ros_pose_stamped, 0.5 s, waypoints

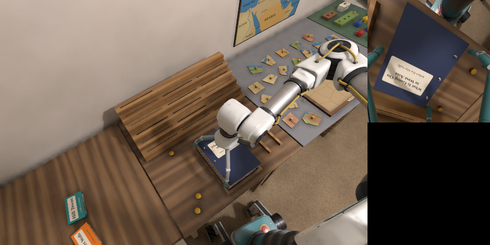R 391 65 815, -1 7 -100, -16 99 7, 175, tips 0 -126 182, 99 59 187, -99 59 187. Base. Camera 125 276 1607, 52 -15 -84, -41 -91 -9
pose: {position: {x: 0.3915, y: 0.0646, z: 0.8149}, orientation: {x: 0.079, y: -0.996, z: -0.035, w: 0.000}}
gripper: {position: 0.1749}
thumb: {thumb_x: 0.0000, thumb_y: -0.1256, thumb_z: 0.1824}
index: {index_x: 0.0988, index_y: 0.0586, index_z: 0.1868}
middle: {middle_x: -0.0992, middle_y: 0.0586, middle_z: 0.1867}
base: {forward: 0.0000, left: 0.0000, turn_left: 0.000}

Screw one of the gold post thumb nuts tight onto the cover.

pose: {position: {x: 0.3905, y: 0.0646, z: 0.8572}, orientation: {x: 0.079, y: -0.996, z: -0.035, w: 0.000}}
thumb: {thumb_x: 0.0000, thumb_y: -0.1176, thumb_z: 0.1857}
index: {index_x: 0.1013, index_y: 0.0592, index_z: 0.1853}
middle: {middle_x: -0.1007, middle_y: 0.0595, middle_z: 0.1854}
